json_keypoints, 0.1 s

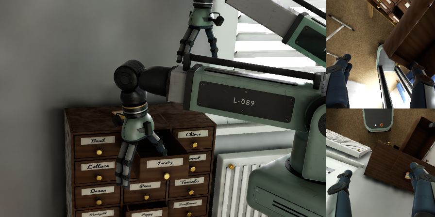R 558 14 1219, 0 0 -100, 0 100 0, 126, tips 0 -75 146, 12 74 147, -12 74 147. L 418 346 993, -7 -16 -98, 8 -99 15, 126, tips 0 75 145, 12 -74 147, -12 -74 147. Camera -309 994 1471, 68 -66 -31, -68 -73 5
{"right": {"points": [558.0, 13.7, 1339.4, 557.9, -59.5, 1219.4, 558.0, 86.6, 1219.3], "thumb": [0.0, -74.9, 145.6], "index": [11.5, 73.6, 146.8], "middle": [-11.5, 73.6, 146.8]}, "left": {"points": [426.3, 365.2, 1111.4, 423.7, 274.3, 1004.3, 412.0, 418.3, 982.0], "thumb": [0.0, 75.4, 145.2], "index": [11.5, -74.1, 146.5], "middle": [-11.5, -74.1, 146.5]}}

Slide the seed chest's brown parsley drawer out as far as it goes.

{"right": {"points": [558.1, 13.6, 1339.3, 558.1, -59.5, 1219.4, 558.2, 86.6, 1219.2]}, "left": {"points": [415.3, 370.1, 1111.0, 412.3, 279.5, 1003.7, 400.9, 423.5, 981.8], "thumb": [0.0, 74.2, 146.2]}}
